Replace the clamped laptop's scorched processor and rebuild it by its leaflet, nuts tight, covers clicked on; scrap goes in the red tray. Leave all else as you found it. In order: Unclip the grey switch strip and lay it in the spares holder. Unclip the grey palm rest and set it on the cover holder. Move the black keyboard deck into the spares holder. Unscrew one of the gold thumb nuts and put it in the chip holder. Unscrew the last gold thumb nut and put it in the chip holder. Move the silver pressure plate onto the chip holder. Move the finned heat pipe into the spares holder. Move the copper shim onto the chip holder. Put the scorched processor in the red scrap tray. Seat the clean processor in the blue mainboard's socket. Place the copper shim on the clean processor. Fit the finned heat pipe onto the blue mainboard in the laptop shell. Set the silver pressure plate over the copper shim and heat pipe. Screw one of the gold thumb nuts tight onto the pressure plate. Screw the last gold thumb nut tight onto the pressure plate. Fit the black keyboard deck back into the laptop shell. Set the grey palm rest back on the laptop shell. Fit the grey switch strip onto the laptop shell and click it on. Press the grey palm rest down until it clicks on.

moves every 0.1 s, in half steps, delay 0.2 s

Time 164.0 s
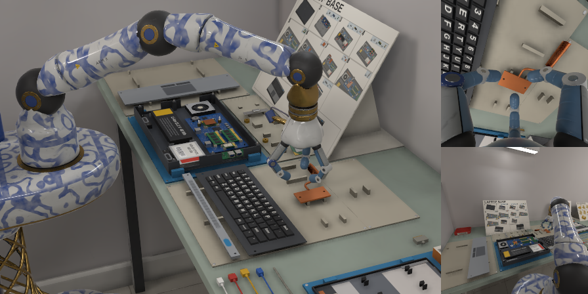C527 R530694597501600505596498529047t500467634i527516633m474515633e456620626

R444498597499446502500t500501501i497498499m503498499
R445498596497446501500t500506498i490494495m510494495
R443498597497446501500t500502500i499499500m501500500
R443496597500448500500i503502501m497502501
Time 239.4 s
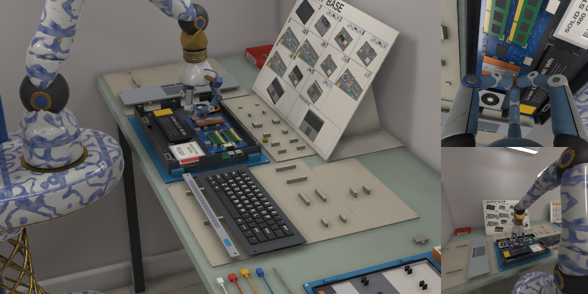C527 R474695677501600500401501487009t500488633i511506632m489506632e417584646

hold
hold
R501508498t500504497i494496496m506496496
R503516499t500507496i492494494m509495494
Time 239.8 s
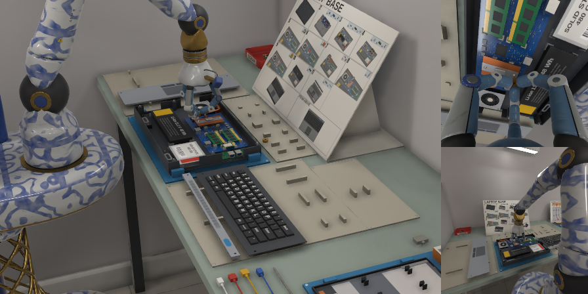C527 R474695677500600500401500487009t500488632i511506632m489506632e417584646

R503518499i491494493
R500512500
R498508499
R498508499
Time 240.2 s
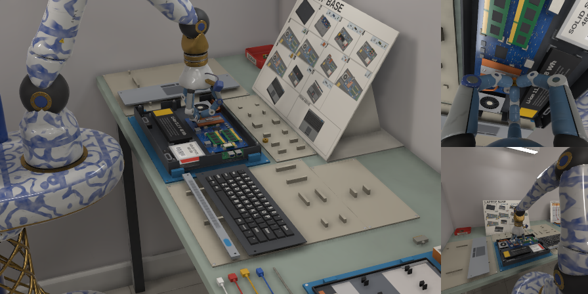C527 R474698677500600500401500488009t500488633i511506632m490506633e419584646

R500506500500502500500
R500504500499508502500t500508495i490494492m510494492
R500504500499524502500t500509494i489493491m511493491
R498504499500544500500t500510493i487492490m513492490
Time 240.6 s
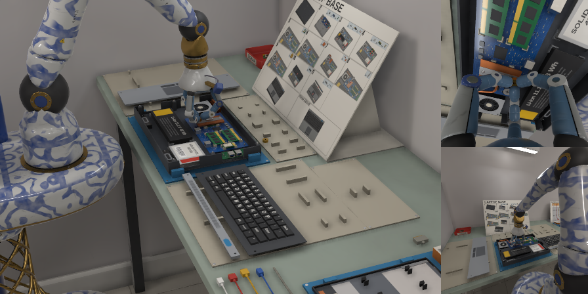C527 R474699677501600500401501488009t500488632i511506632m489506633e420585647

R498504499500574500500
R500506500500600500500
R501506498499612502500
R499506497499614502500
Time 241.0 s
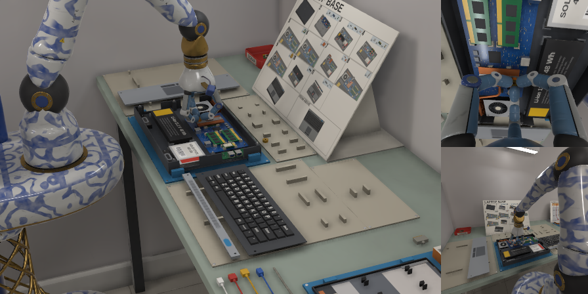C527 R474699677500600500402501521009t500488632i511506632m489506633e420585648

R498506499499616502500
R498506499500616500500
R498506499500616500500
R498506499499616502500
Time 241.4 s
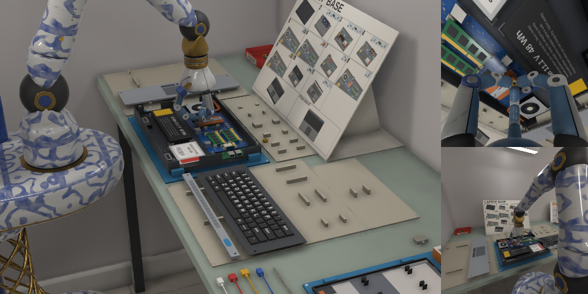C527 R474699677500600500450500587009t500488632i511506632m489506633e419584651

R498506499499616502500
R498506499499616502500
R498506499500616500500
R498506499500616500500
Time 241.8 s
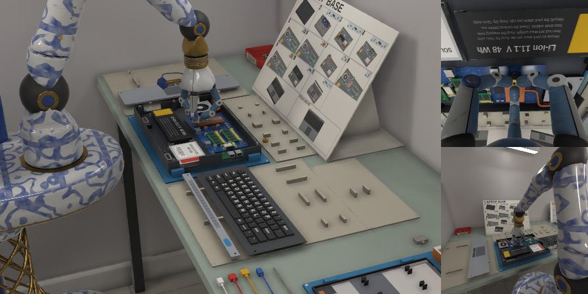C527 R474699677500600500533500595009t500488632i511506632m489506632e418584653

R498506499499616502500
R498506499499616502500
R498506499498616499500
R498506499498616499500
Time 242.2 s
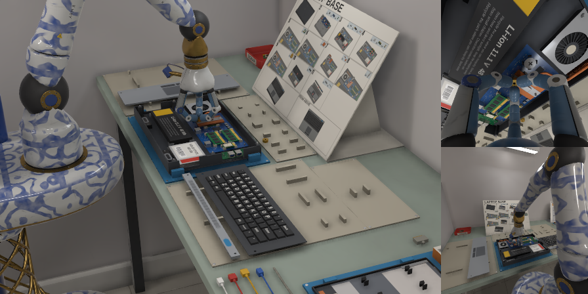C527 R474699677500600500593500537009t500488632i511506632m489506632e417584656

R500506500500616500500
R500504500500616500500
R500504500498616499500
R500504500498616499500
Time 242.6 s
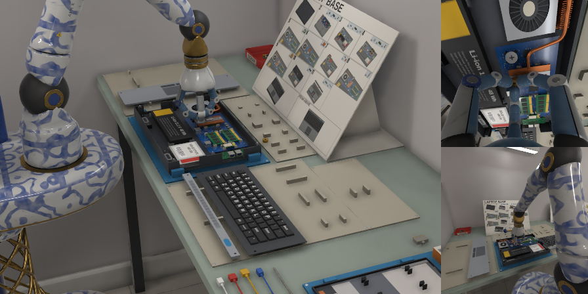C527 R474699677500600500589500454009t500488632i511506632m489506633e415585659

R500504500500616500500
R500504500501616498500
R500504500499616497500e491506527
R500504500498616499500
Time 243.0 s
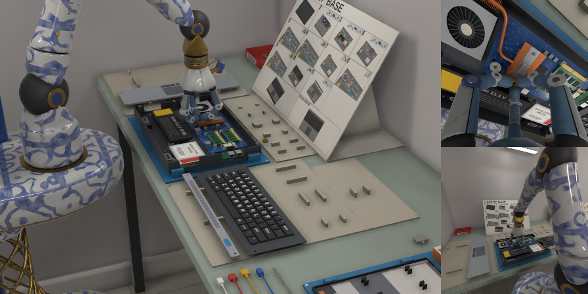C527 R474699677500600500524500403009t500488632i511506632m489506633e414585662

R500504500498614499500
R500504500498608499500
R500504500500568500500
R500504500500526500500
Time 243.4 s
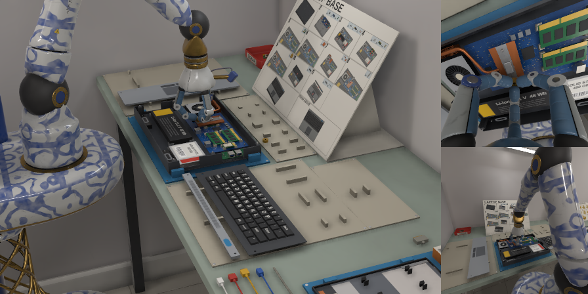C527 R474699677500600500442500418009t500488632i511506632m489506633e412586667

hold
hold
Rt500507495i490494492m510494492
R500506500500496500500t500502499i496498498m504498498
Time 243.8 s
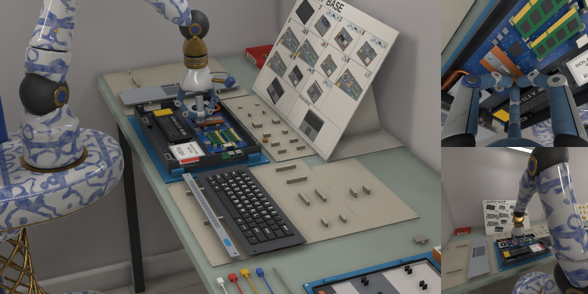C527 R474699677500600500420500439009t500488632i511506632m489506633e412586669

R500506500500484500500t500499500i501500500m499500500
R500504500500464500500t500498500i501501500m499501500
R500504500499430502500t500497500i502501500m498501500
R500504500499402502500i503501501m497502501
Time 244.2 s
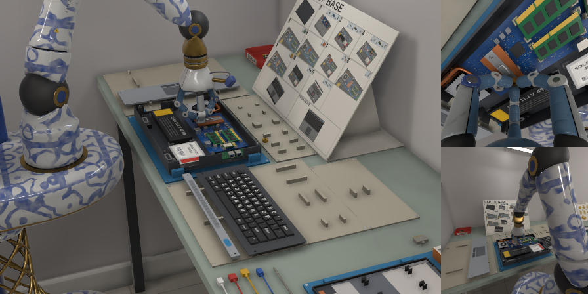C527 R474699677500600500426500433009t500487632i511506632m489506632e412586669

R500502500501388503500t500496500i505502500m497502500
R500500500502384501500i503501500
R500500500502384501500m498501500
R500500500502384501500
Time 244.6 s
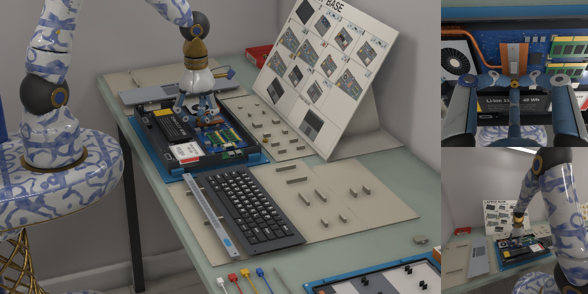C527 R474700677500600500489500401017t500483632i515508632m486508632e413586666

R501498498502384501500
R500498500502384501500
R498500504500386500500i502497501
R497502505499386502500i503496501
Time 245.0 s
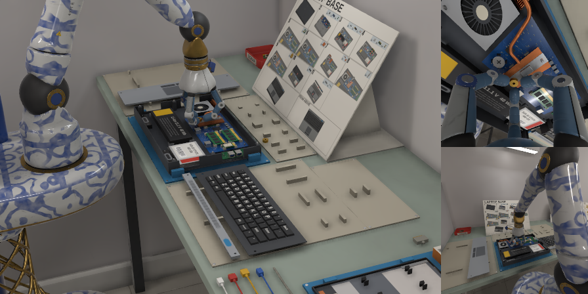C527 R474700677500600500561500421020t500482632i514512632m485509633e415585661

R496502507501384503500i505493502
R496500507501382503500i509491503
R496500509502382501500i513489504
R498500504500384500500i506496501
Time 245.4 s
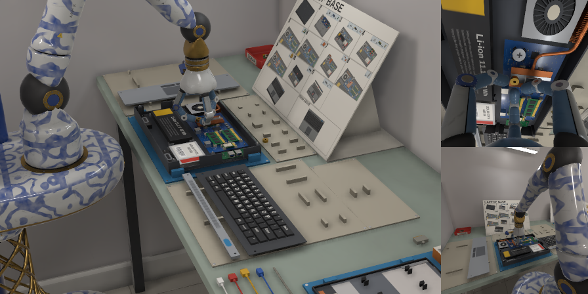C527 R475700676500600500600500504019t500482632i507515631m485509633e416585658

R501500498500384500500i501500500
R500498500500384500500i499501499
R500500500502384501500
R499500502502384501500e504500493
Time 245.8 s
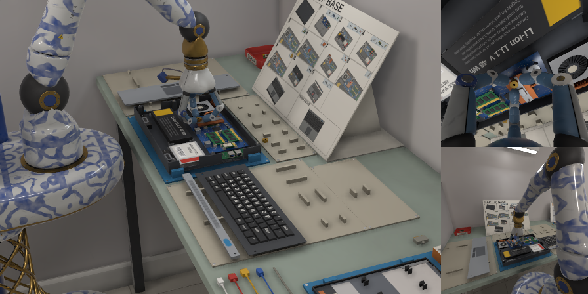C527 R474700677500600500561500579020t500482632i517508633m484508633e417585655

R499500502500384500500m502503500
R497500505500384500500m504508500
R497500505500384500500m505512501
R496500509500384500500m505516502
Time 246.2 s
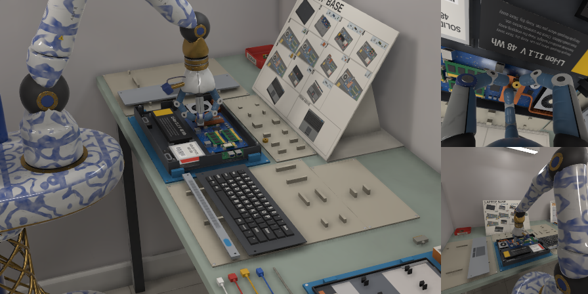C527 R474700676500600500480500598021t500482632i516509632m481498631e418585652

R498500504500384500500m501505501
R501500498502384501500m499499500
R501498498502384501500m499498500
R498498499501392498500
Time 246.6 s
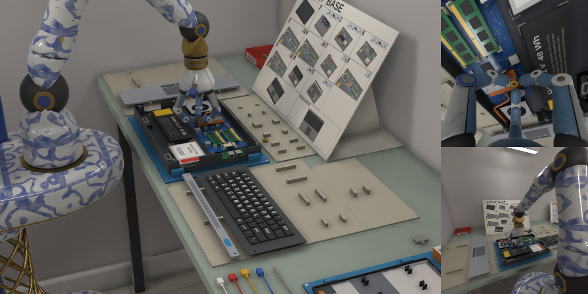C527 R474700677500600500418500557020t500482632i516509632m486511632e420585650

R500500500501434498500
R500500500500476500500
hold
hold
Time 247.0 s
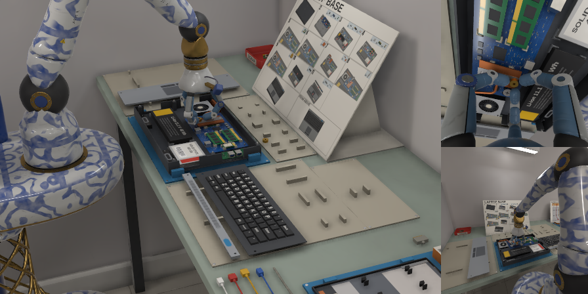C527 R474700677500600500401500487020t500482632i516509632m485510632e420585647

Rt500502500i498499500m501498500
R500500500500502500500t500505500i496498500m503497500
R500500500500504500500i496498500m504497500
R500500500500510500500t500504500i496498500m504498500
R500500500500524500500t500499500i496498500m504498500
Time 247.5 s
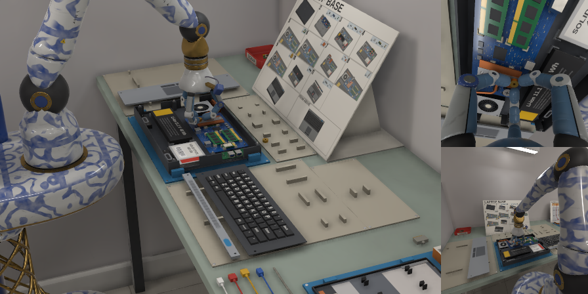C527 R474700677500600500401500488015t500485632i513507632m487508632e421585647

R500500500500542500500t500499500i499500500m500500501
R500500500500572500500t500503498i495497496m504497497
R500502500500600500500t500508495i490495492m509494492
R500502500499612502500t500509494i488493490m512492490
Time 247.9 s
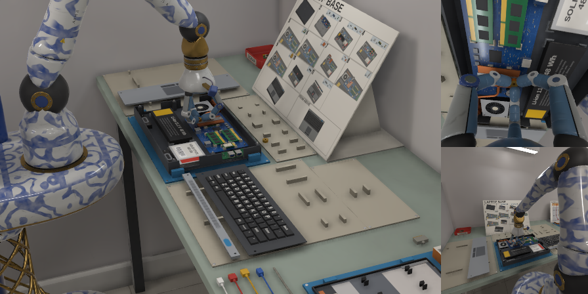C527 R474700677500600500400500505011t500485632i511506633m489507633e420585647

R501500498499614502500t500508495i489494492m511493491
R501500498497614501500
R501500498498614499500t500509495i488493491m512492490
R500502500500616500500
